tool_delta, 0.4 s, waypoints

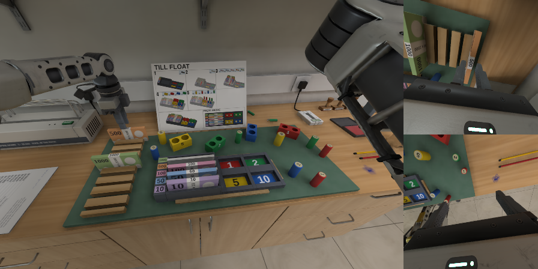R 477 214 323, 0 100 0, 99 0 13, 110. L -297 327 451, 0 100 0, -12 0 99, 23. Base. Camera 435, 0 65 76, 100 0 0

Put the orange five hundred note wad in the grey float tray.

R500500500 L500500524500500500500 B500500500
